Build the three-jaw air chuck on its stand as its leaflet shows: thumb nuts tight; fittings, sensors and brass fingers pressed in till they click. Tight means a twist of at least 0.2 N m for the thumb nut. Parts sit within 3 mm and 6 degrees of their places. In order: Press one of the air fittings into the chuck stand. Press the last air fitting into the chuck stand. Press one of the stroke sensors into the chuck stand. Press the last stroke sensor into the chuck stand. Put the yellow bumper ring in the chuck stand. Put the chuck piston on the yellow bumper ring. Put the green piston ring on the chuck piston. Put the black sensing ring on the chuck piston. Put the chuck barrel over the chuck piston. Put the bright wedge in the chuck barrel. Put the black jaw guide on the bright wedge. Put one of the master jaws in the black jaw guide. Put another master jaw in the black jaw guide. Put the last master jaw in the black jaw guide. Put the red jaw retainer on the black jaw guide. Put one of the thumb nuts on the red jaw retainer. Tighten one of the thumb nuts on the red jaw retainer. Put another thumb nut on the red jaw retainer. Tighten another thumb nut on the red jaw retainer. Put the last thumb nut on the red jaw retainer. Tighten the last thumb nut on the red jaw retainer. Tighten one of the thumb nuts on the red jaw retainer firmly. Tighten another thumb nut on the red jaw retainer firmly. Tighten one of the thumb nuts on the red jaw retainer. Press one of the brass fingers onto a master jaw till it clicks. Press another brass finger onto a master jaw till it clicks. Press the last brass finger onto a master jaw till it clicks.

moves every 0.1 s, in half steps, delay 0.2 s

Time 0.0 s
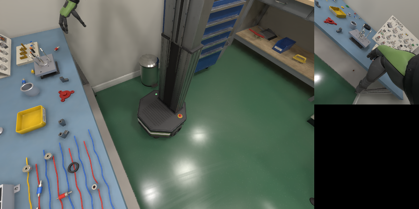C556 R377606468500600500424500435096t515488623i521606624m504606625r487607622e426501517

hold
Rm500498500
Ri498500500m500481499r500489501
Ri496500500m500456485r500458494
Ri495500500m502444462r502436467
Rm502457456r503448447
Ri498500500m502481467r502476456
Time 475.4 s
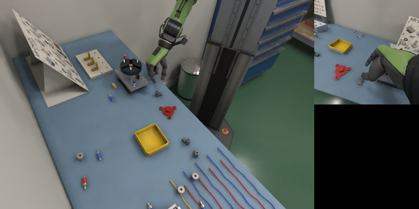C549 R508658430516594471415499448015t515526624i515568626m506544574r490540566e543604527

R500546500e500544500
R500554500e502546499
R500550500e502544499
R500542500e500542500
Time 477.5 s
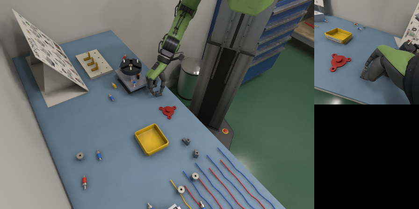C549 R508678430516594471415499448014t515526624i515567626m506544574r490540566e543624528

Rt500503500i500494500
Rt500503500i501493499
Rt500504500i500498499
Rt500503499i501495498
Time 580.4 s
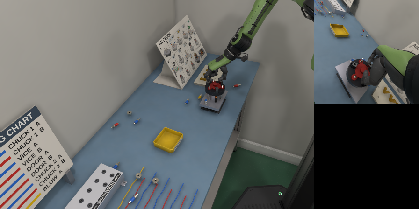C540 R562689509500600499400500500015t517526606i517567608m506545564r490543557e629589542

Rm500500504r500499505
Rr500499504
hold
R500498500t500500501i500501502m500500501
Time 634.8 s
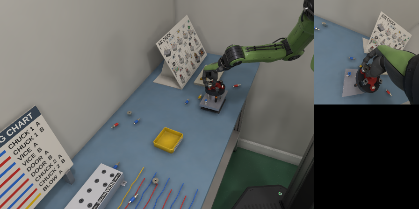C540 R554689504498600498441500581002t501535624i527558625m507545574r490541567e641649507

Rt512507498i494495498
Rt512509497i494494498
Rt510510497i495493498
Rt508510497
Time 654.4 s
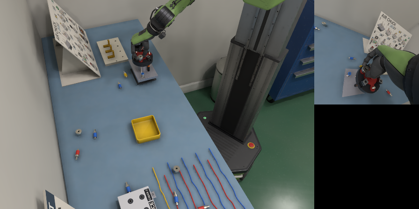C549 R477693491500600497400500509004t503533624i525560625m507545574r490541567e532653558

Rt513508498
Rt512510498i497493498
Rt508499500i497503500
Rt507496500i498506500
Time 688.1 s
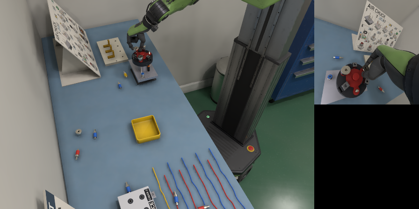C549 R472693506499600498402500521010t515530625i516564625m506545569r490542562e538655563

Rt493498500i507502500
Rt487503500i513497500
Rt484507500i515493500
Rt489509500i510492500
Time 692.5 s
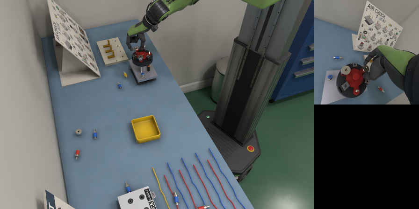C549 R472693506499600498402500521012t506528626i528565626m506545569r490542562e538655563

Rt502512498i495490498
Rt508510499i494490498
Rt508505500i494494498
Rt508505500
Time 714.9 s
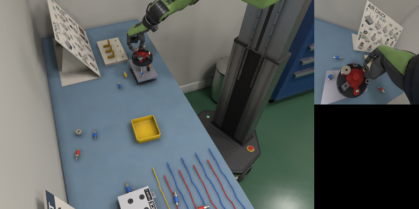C549 R472693506499600498402500521008t509531624i522563625m506545569r490542562e538655564

Rt503500500i497501500
Rt502497500i499504500
Rt501496500i499505500
Rt497497500i503504500
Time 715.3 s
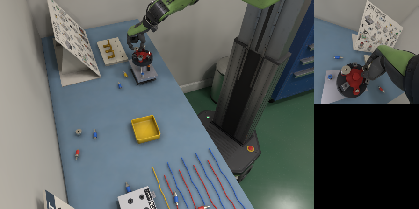C549 R472693506499600498402500521012t515528625i515566625m506545569r490542562e538655564

Rt490500500i509500500
Rt485505500i514495500
Rt486508500i514492500
Rt492509500i507492500
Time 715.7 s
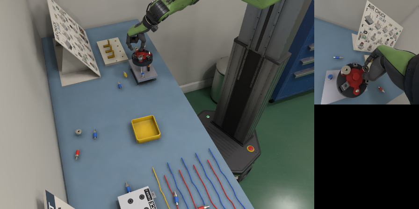C549 R472693506499600498402500521016t509526625i521568625m506545569r490542562e538655564

Rt497511498i500491499
Rt502513498i495490498
Rt507511498i494490497
Rt508506499i495494498
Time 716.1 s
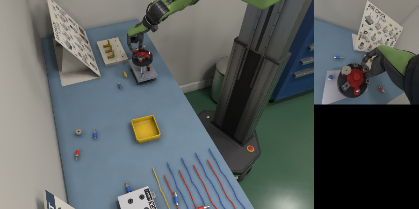C549 R472693506499600498402500521000t501536625i530558625m506545569r490542562e538655563

Rt508505499i495494498
Rt509505499i494495498
Rt510505498i494495497
Rt511506498i493494497
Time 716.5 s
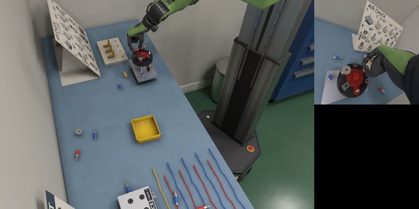C549 R472693506499600498402500521003t504535625i527559626m506545569r490542562e538655564

Rt511507497i493493497
Rt510509497i494492497
Rt509510497i495492497
hold
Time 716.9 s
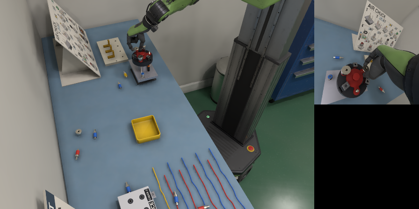C549 R472693506499600498402500521009t510530625i520563625m506545569r490542562e538655564

Rt503499499i498503500
Rt501496499i499505500
Rt498496499i501505500
Rt493498500i507502500
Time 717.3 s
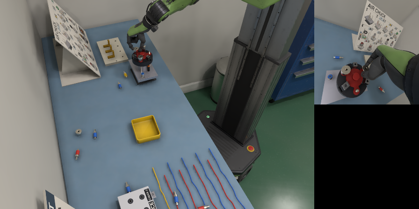C549 R472693506499600498402500521012t516529624i515565625m506545569r490542562e538655564

Rt486503500i512497500
Rt485507500i515493500
Rt489509500i510492500
Rt495510499i503492499
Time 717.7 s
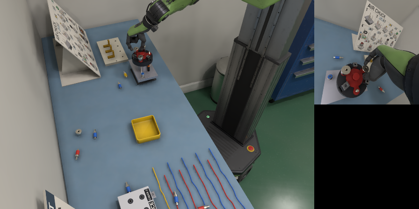C549 R472693506499600498402500521014t507527624i524567625m506545569r490542562e538655564

Rt500512498i496490498
Rt507511499i494490498
Rt508506500i495493498
Rt508505500i495494498
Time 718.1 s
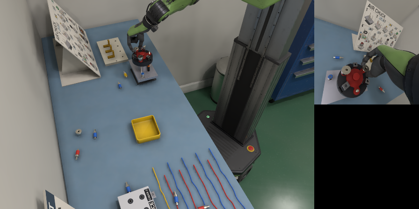C549 R472693506499600498402500521000t502536624i529558625m506545569r490542562e538655563

Rt509505499i495494497
Rt510505498i494495497
Rt511505498i494494497
Rt511507497i493494497
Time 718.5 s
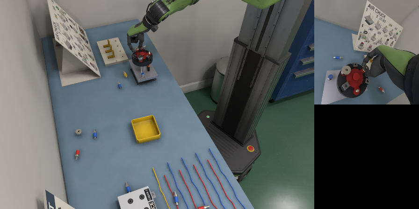C549 R472693506499600498402500521004t505534625i526560625m506545569r490542562e538655563

Rt511508497i494493497
Ri494492497
Rt508510497
Rt503499500i497501500
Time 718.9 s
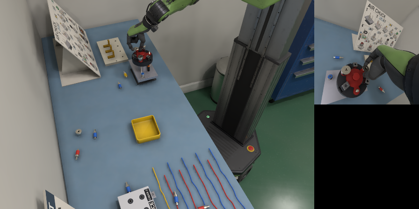C549 R472693506499600498402500521009t513530624i518564625m506545569r490542562e538655564

Rt502497500i499504501
Rt500496500i500505501
Rt495498500i504503500
Rt489501500i511500500
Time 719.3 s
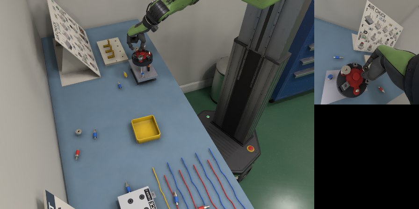C549 R472693506499600498402500521014t516527624i515567626m506545569r490542562e538655564

Rt485506500i515495500
Rt486508500i513492500
Rt493509499i506491499
Rt498511498i498491498
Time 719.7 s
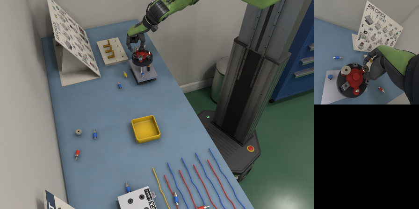C549 R472693506499600498402500521013t506528625i528566626m506545569r490542562e538655564

Rt504512498i494490498
R500502502t509507499i494493498
hold
Rt508505499i495494498
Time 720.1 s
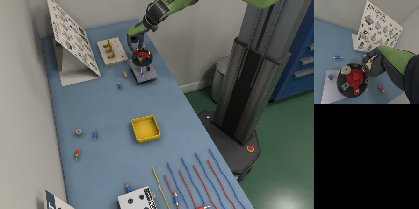C549 R472693506499600498402500521000t502536625i529558625m506545569r490542562e538655563

R500500500t509505499i495494498
Rt510505498i494495497
Rt511506498i493494497
Rt511507498i493493497
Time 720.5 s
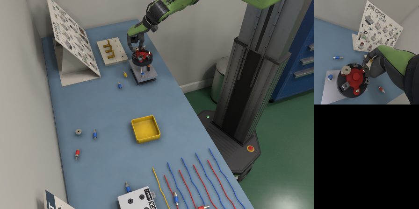C549 R472693506499600498402500521004t505534625i526560626m506545569r490542562e538655563

Rt510509497i494492497
Rt509510497i496491497
Rt504500500i496501500
Rt503498500i498503500
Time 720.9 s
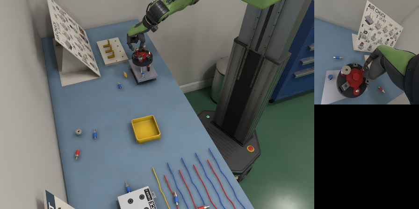C549 R472693506499600498402500521010t513530625i517564625m506545569r490542562e538655563

Rt501496500i499505500
Rt498497499i502504499
Rt491499500i508501500
Rt486504500i514497500
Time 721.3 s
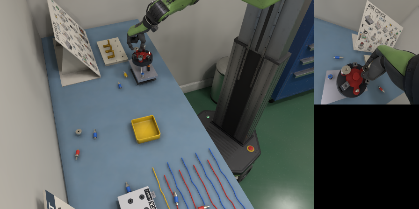C549 R472693506499600498402500521014t516527625i515567625m506545569r490542562e538655563

Rt485508500i514493500
Rt491509500i509492500
Rt496511498i501491499
Rt501513497i495490498
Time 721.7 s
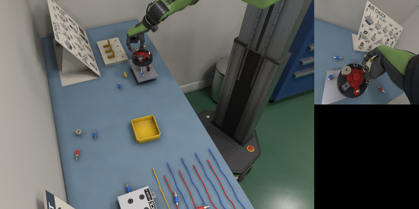C549 R472693505499600497402500521010t505529626i531563625m506545569r490542562e538655563

R500502504t507511498i493490497
Rt508505500i495494499
R500500500t508505500i495494498
Rt509505499i495494498
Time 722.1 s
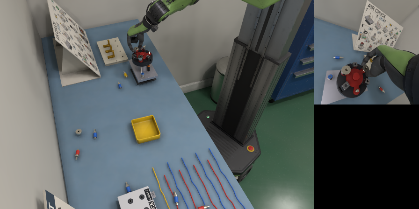C549 R472693506499600498402500521001t502536624i528559625m506545569r490542562e538655564

Rt510505498i495494497
Rt511506498i494494497
Rt511507497i494493497
Rt510508497i493493497
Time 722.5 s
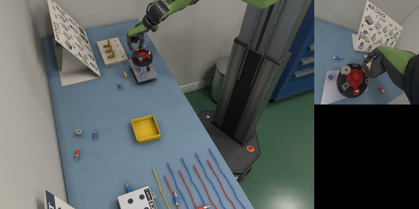C549 R472693506499600498402500521006t507532625i524561626m506545569r490542562e538655564

Rt510510497
hold
Rt503499500i498502500
Rt501496499i498505500
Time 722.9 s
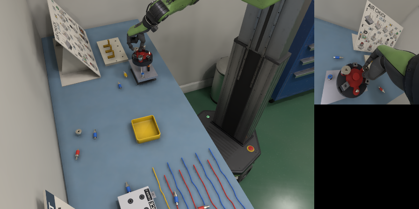C549 R472694506499600498402500521010t514529625i517564625m506545569r490542562e538655564

Ri500505500
Rt495498500i505503500
Rt488502500i512499500
Rt484507500i515494500
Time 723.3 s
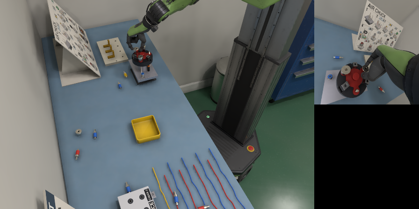C549 R472693506499600498402500521015t515526624i515568625m506545569r490542562e538655564

Rt487509500i511492500
Rt494510499i504491499
Rt499512498i497490498
Rt505512498i494490498
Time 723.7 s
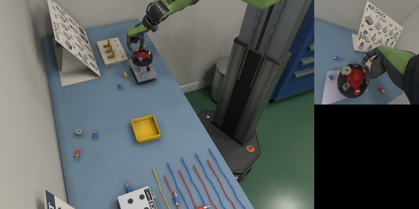C549 R472693505499600498402500521009t505529626i531562625m506545569r490542562e538655563

Rt509506500
Ri495494498
Rt508505499i495494498
Rt509505498i494495497
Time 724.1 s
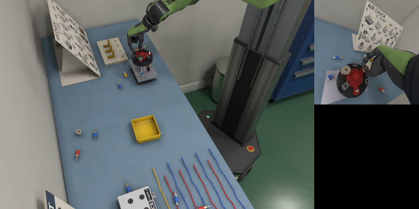C549 R472693506499600498402500521001t503536625i529558626m506545569r490542562e538655563

Rt510506498i493494497
Rt511506498i493494497
R502500500t511508497i494493497
Rt511509497i495492497
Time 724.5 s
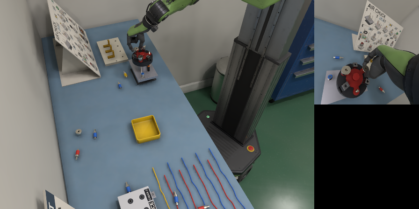C549 R472693506499600498402500521007t507531625i522562626m506545569r490542562e538655564

hold
Rt504500500i497501500
Rt502497500i498504500
Rt501496500i498505500
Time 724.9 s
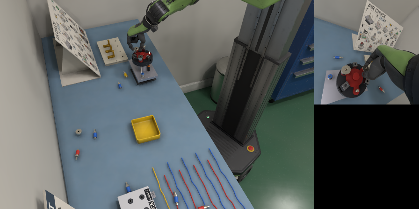C549 R472694506499600498402500521010t514530625i516564625m506545569r490542562e538655564

Rt497497500i502503500
Rt490500500i509500500
Rt485505500i514495500
Rt485508500i514493500
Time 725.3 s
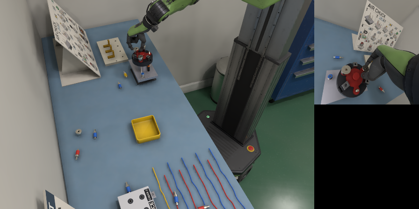C549 R472693506499600498402500521016t512526625i518568626m506545569r490542562e538655564

Rt492509499i508492499
Rt497511498i500491499
Rt502513498i495490498
Rt508510499i494490498
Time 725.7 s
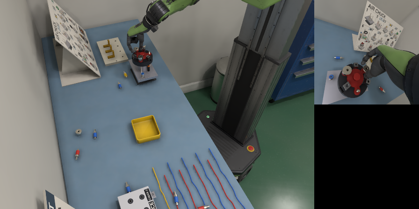C549 R472693506499600498402500522003t501534625i531559625m506545569r490542562e538655563

Rt508505500i495494498
Rt508505499i494494498
Rt509504499
Rt511505498i494494497
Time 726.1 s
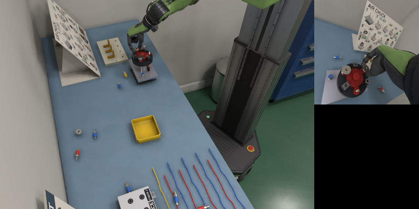C549 R472693506499600498402500521001t502536625i528559626m506545569r490542562e538655564

Rt511506498i493494497
Rt512507498i493494497
Rt511508497i494492497
Rt510509497i496491497
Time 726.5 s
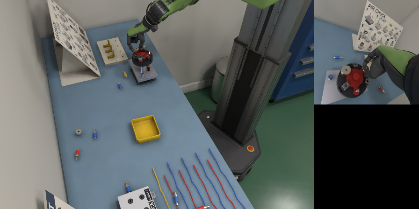C549 R472693506499600498402500521007t507532625i522563626m506545569r490542562e538655564

hold
Rt504498500i497503500
Rt503496500i498505500
Rt501496500i500505500
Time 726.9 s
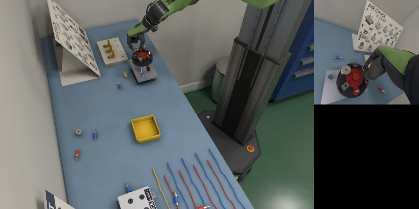C549 R472694506499600498402500521010t513530624i516564625m506545569r490542562e538655564

Rt494498500i507502500
Rt487503500i513498500
Rt484507500i514493500
Rt489509500i510492500
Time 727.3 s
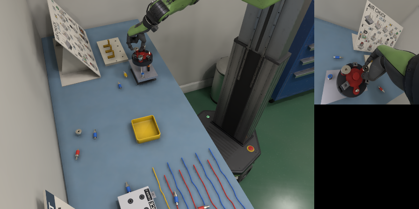C549 R472693506499600498402500521016t512526625i519569626m506545569r490542562e538655564

Rt494510499i502491499
Rt500512498i496490498
R500502504t506512498i494490497
Rt508506499i495493498
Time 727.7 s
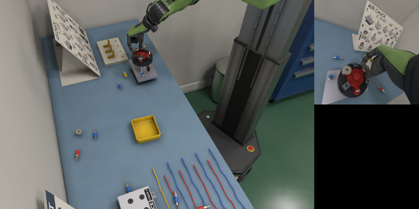C549 R472693506499600498402500522003t501534625i530559625m506545569r490542562e538655563

Rt508506499
R500500500t508505499i494494498
Rt509505498i494494497
Rt511505498i493494497
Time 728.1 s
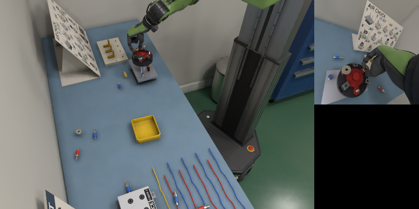C549 R472693506499600498402500521002t503535625i528559626m506545569r490542562e538655564

Rt512506498i494494497
Rt512507498i493493497
Rt512508497i494492497
Rt511509497
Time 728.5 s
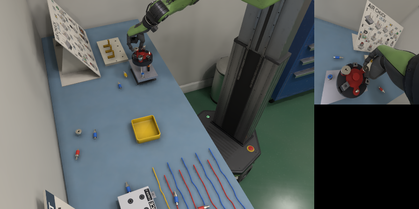C549 R472694506499600498402500521007t507532624i520563625m506545569r490542562e538655564

Rt507498500i498501500
Rt505495500i499504500
Ri500505500
Rt497497500i504503500
